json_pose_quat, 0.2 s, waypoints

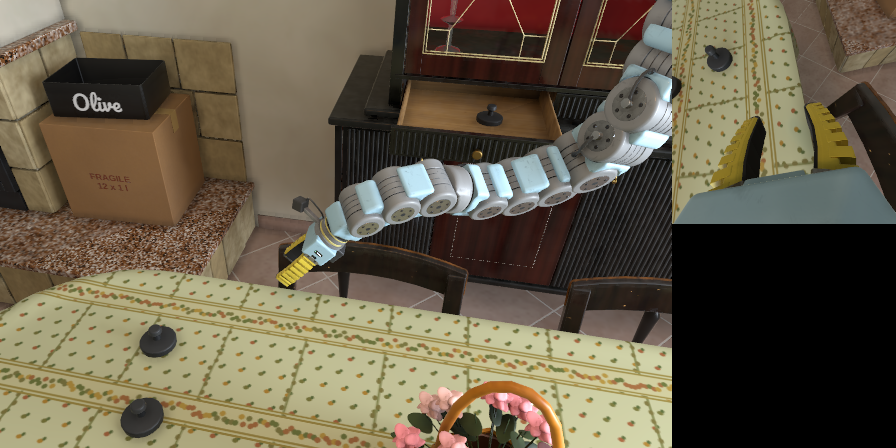R 757 -194 99, 59 -33 -73, -48 -88 0, 54. Base. Camera 939 574 810, -28 -74 -61, -94 35 1
{"arm": {"position": [0.757, -0.194, 0.099], "rotation": [0.092, 0.903, -0.229, 0.353], "gripper": 0.054}, "base": [0.000, 0.000, 0.000]}

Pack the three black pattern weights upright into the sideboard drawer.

{"arm": {"position": [0.757, -0.195, 0.099], "rotation": [0.092, 0.903, -0.229, 0.352]}, "base": [0.051, -0.032, 0.052]}
